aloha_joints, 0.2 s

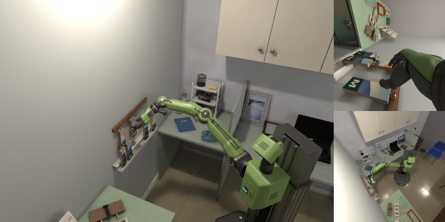R joints -23 124 45 53 55, 566 -637 1020, 66 -46 -59, 59 81 2, 54, tips 25 21 124, 20 90 126, 4 89 125, -10 38 59. Torso joints 395. Base. Camera 905 682 2050, -32 -76 -57, -92 38 1
[-0.402, 2.162, 0.781, 0.930, 0.965, 0.56, 0.025, 0.021, 0.124, 0.020, 0.090, 0.126, 0.004, 0.089, 0.125, -0.010, 0.038, 0.059, 0.395, 0.000, 0.000, 0.000]

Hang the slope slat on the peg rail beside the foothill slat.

[-0.468, 2.197, 0.877, 0.853, 1.017, 0.56, 0.025, 0.020, 0.124, 0.020, 0.090, 0.126, 0.004, 0.089, 0.125, -0.010, 0.038, 0.059, 0.398, 0.000, 0.000, 0.000]
